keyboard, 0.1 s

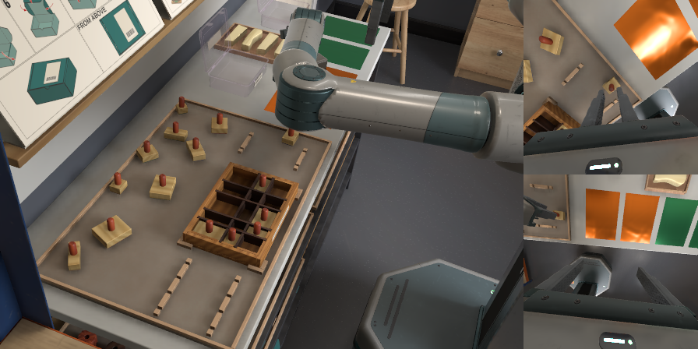R 359 693 1379, 0 100 0, 41 0 91, 128. L 151 867 1200, 0 100 0, 81 0 58, 29. Base. Camera 953, 5 66 75, 100 -8 0

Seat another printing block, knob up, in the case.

L> f1
